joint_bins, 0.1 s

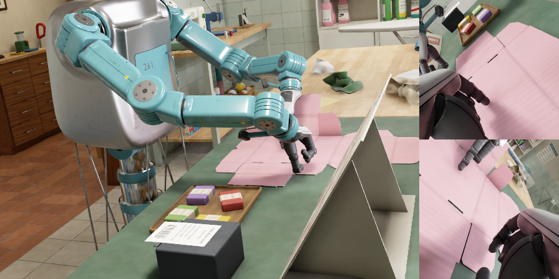R joints 59 22 -40 45 87 -66 -83, 613 -192 18, 18 10 -98, 20 97 14, 14, tips 17 26 107, 18 68 108, 6 43 74. L joints 51 13 -46 73 66 -74 -48, 505 23 21, 0 0 -100, -10 100 0, 58, tips 15 5 124, 15 -94 126, 6 -44 74. Torso joints 349. Base. Camera 933 -1423 501, -40 87 -29, 92 38 -13

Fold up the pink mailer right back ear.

127 127 129 125 128 129 125 37 128 128 128 128 128 128 128 128 128 128 128 128 128 128 128 128 159 128 128 128 128 128 128 128 128 128 128 128 128 128
